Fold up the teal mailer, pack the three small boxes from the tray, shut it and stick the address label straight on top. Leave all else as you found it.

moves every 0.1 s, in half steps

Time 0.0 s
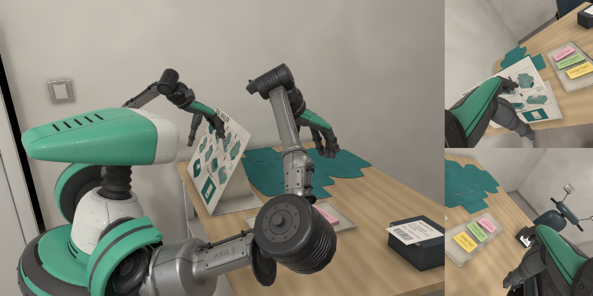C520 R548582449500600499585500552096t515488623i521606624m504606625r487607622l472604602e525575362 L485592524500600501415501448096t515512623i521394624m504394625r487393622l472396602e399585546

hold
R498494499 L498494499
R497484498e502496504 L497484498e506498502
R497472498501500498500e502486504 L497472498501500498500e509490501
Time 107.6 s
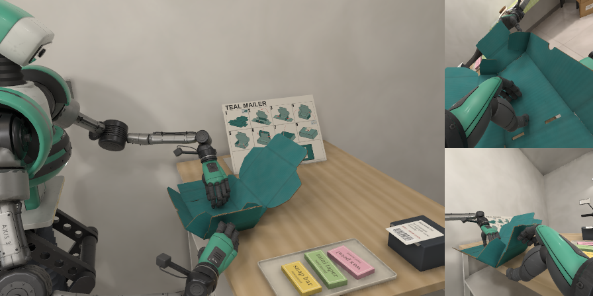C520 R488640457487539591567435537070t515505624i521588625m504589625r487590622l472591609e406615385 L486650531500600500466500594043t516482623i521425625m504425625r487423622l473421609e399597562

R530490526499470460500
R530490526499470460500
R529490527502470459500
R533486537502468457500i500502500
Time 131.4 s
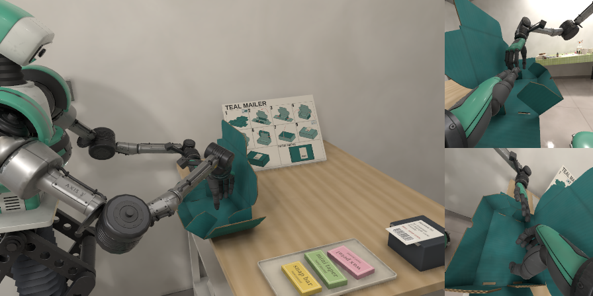C520 R490632500495600503502497600043t515518624i521576625m504577625r487577622l472578609e449594405 L470646541488575435435544562029t555396574i526356597m504347602r482355598l460376584e387604563

R443434508516522536500
R425464513522528546500
R413494520523530550500 Ll496507506
R408514523523530550500
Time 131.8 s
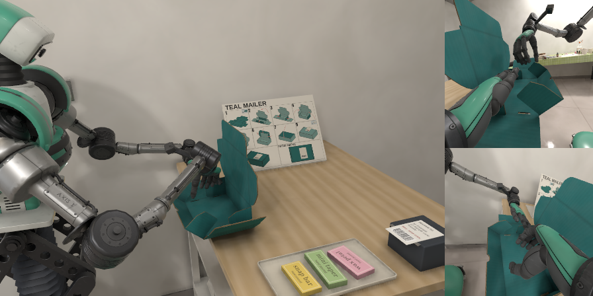C520 R472625503467592521524486596044t515518624i521576625m504577625r487577622l472578609e443599400 L471646541488575435435544562029t555396574i526356597m504347602r482355598l460378586e387604563

R407522525523530550500
R407524525523532549500 Ll496507506
R405524524523532549500
R403520524523530549500 Ll495506506
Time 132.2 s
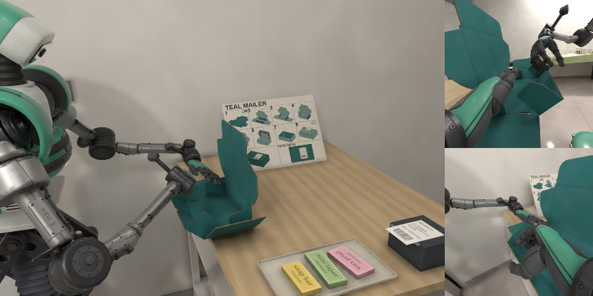C520 R452629509446571545550484585044t515518624i521576625m504577625r487577622l472578609e429609394 L471646541488575435435544562029t555396574i526356597m504347602r482355598l461379587e387604563

R405514526523530549500
R408520529522528544500
R416538531519526541500 Ll496505505
R437564531516522536500 Ll496504504
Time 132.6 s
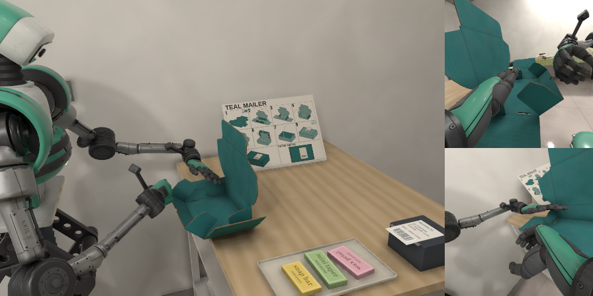C520 R433633515439544565570492571044t515518624i521576625m504577625r487577622l472578609e410617391 L471646541489575435435544562029t555396574i526356597m504347602r482355598l460378586e387604563

R466586530514520531500
R496596534514520529500
R521594544516520532500 Ll496505505
R534572548514520531500
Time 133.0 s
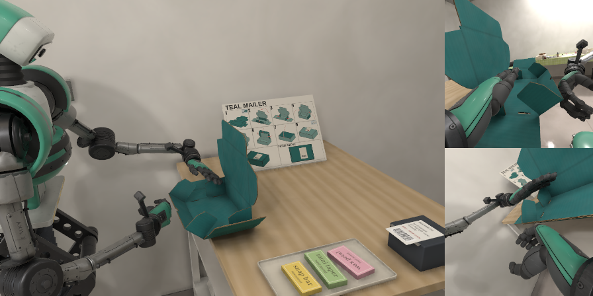C520 R433651524441522578580501560044t515518624i521576625m504577625r487577622l472578609e399622400 L471646541489575435435544562029t555396574i526356597m504347602r482355598l460377584e387604563

R535538546511518526500
R532506534506512516500
R527482521
R524472509
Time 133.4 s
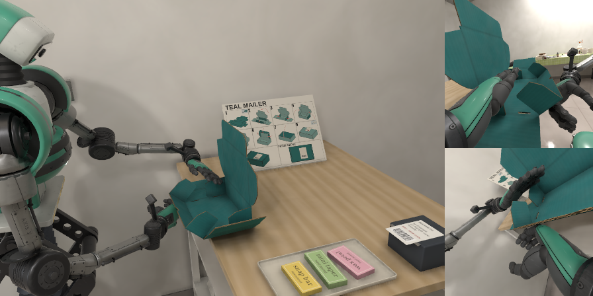C520 R438652530444513582583507555044t515518624i521576625m504577625r487577622l472578609e398623410 L470646541489575435435544562029t555396574i526356597m504347602r482355598l459376584e387604563

R521474506 Ll497506506
R517478507500500500500
R519480508
R521482506
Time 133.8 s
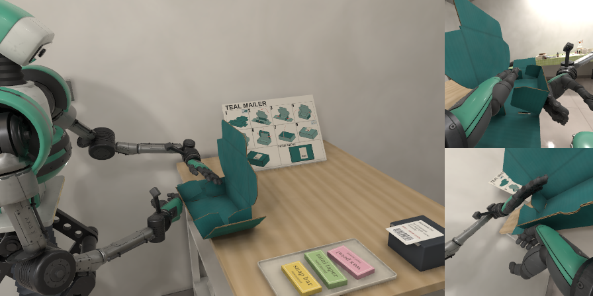C520 R441647531445513582583507555043t515518624i521576625m504576625r487577622l472578609e402623410 L471646541489575435435544562029t555396574i526356597m504347602r482355598l460377585e387604563

R521486506
R519488506
Ll497506506
R508496502m501504501
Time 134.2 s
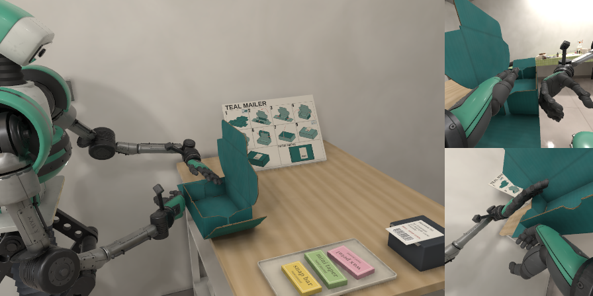C520 R444645532445513582583508555042t515518624i521576625m504574625r487577622l472578609e404622410 L470646541488575435435544562029t555396574i526356597m504347602r482355598l460377585e387604563

hold
hold
Rm501504500 L498526499502498499500
Rm501504500 L498536499506498485500e485508500
L500542500509498478500
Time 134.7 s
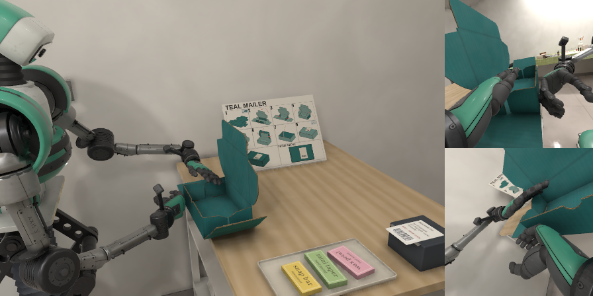C520 R444645532445513582583508555043t515518624i521576625m504575626r487577622l472578609e404622410 L471647541493577436438547563029t555396574i526356597m504347602r482355598l460377585e386605563

Rm501505500 L501542502511500478500
L504542501511500476500
L504540501509498478500
Rm500505500 L500532500505498489500
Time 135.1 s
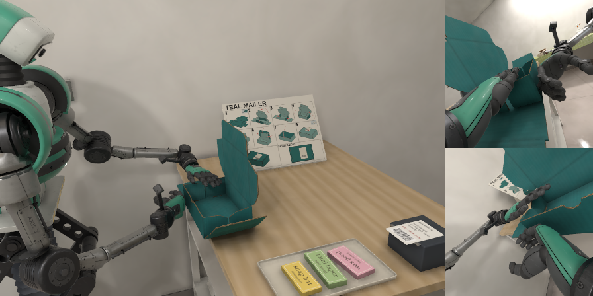C520 R444645532445513582583508555043t515518624i521576625m504576625r487577622l472578609e404622410 L474652542514581443451555568029t555396574i526356597m504347602r482355598l458377585e383607561

Ll500505506
hold
Ll501506507
Rm501505500 Ll502507508
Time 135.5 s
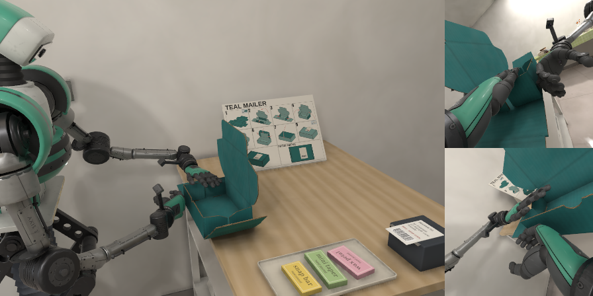C520 R444645532445513582583508555043t515518624i521576625m504576625r487577622l472578609e404622410 L474653542517582445453556568029t555396574i526356597m504347602r482355598l458376583e382608561

hold
R506498495501500498500t500496500i500503500m501508499r500503500l500503500 Ll502507507
R501494463500502492500t500491500i500509500m501514499r500508500l500509500
R499490425499502483500t500487500i500512500m501519498r500512500l500512499
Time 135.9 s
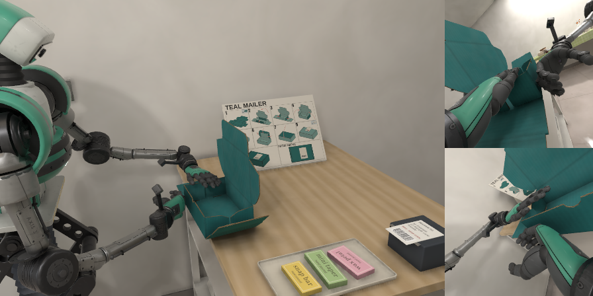C520 R444644531445514582583507555048t515516624i521578625m504579625r487579622l472580609e403622408 L474653542517582445453556568029t555396574i526356597m504347602r482355598l460378585e382608561

R507492392498502479500m500517498 Lt499500500l500506506
R519492378499502477500i500505500m499504500e472480410
R530492376499502475500m499495501e474476417 Lt501500501l500505506
R539492376499502475500m499493502 L496518501t502501501
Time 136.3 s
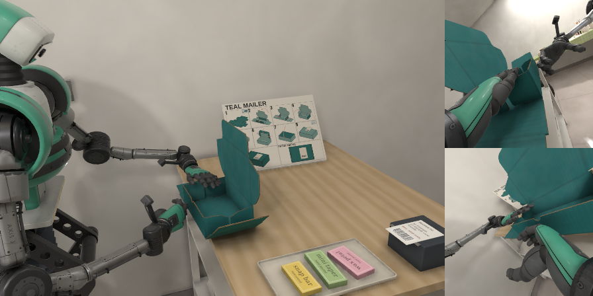C520 R448643505451524584585493552072t515504624i521589625m504594624r487589622l472591608e397619390 L474653542516582445453556568029t556396574i526356597m504347602r482355598l460378586e382608561

R543494377499502477500
R544494378499502477500 Lt498500501
R544494378499502475500
R543494377499502475500
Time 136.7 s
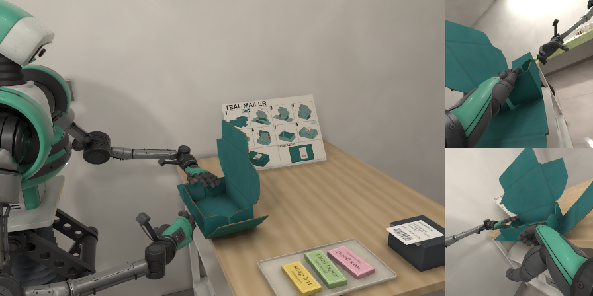C520 R455642483457532584584480550071t515504624i521589625m504590625r487590622l472591608e392614379 L474653542517582445453556568030t557397574i526356597m504347602r482355598l461377585e382608561

R544496378499502477500 Lt498499501
R544496378499502477500e493480469 Lt500500501
R548494379499502475500e500482473 Lt498499501
R548494387499504477500e506486481
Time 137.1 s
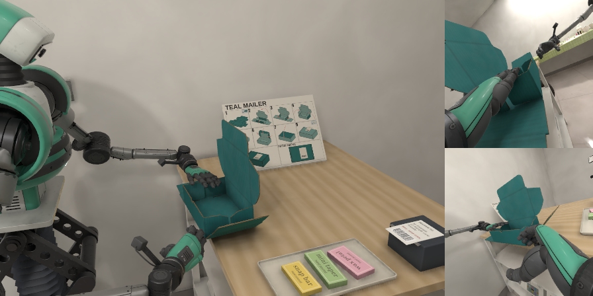C520 R466641454467541585580464549071t515504624i521589625m504590625r487590622l472591608e390610372 L474653542517582445453556568030t557396574i526356597m504347602r482355598l461377585e382608561

R532496428500502485500 Lt499500500l499506507
R521500471500500494500 Lt499500500
R550502486499500489500 Ll499506507
R590502485499502481500 Lt499500501l500509509
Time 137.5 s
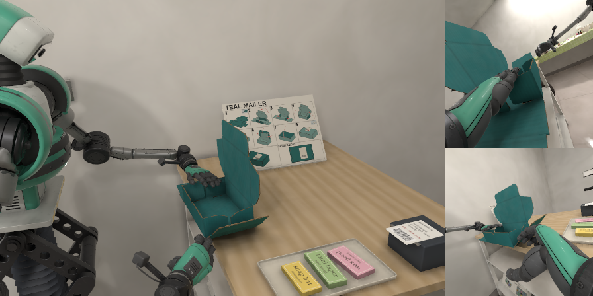C520 R474641444472544585577457548071t515504624i521589625m504590625r487590622l472591608e393609372 L474652542517581445453556568029t555396574i526356597m504347602r482355598l460376584e382608561

R614504509499504477500 Lt498499501l500509509
R614508538497504476500
R592504550497504480500 Lt498500501l499505505
R564498544498504487500 Lt496499501l499504504
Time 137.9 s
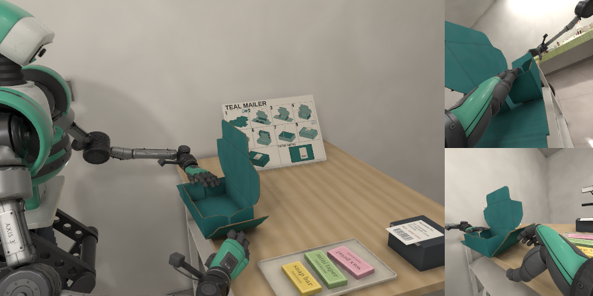C520 R496642449481549585570446547071t515504624i521589625m504590625r487590622l472591608e411613383 L474653542517582445453556568029t556396574i526356597m504347602r482355598l460379587e382608561

R534498527498504493500 Lt495499501
Lt497499500l499504504
Lt499500500
Lt503501500
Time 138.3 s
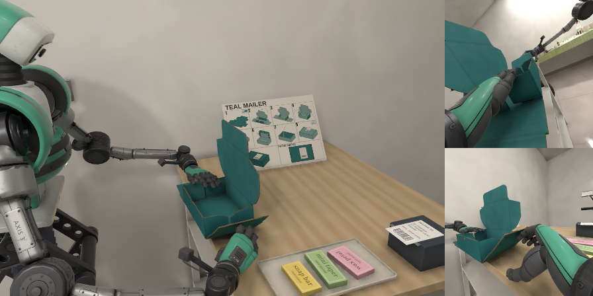C520 R500641452483550585569444546071t515504624i521589625m504590625r487590622l472591608e414613386 L474653542517582445453556568028t552395574i526356597m504347602r482355598l460377585e382608561

Lt504502501
R501500502
Lt503502501
R499500502
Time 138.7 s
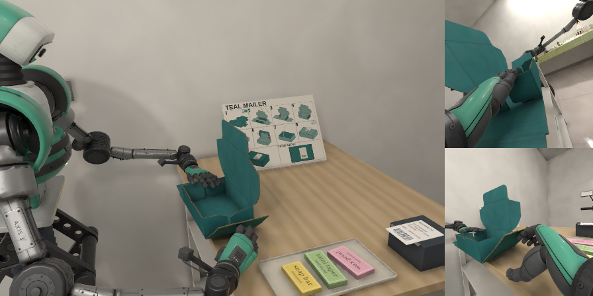C520 R500641452484550585569444546071t515504624i521589625m504590625r487590622l472591608e414613386 L474653542516582444453556568029t555396574i526356597m504347602r482355598l460377585e382608561

hold
hold
Lt500501502
hold
R502494513501492488500
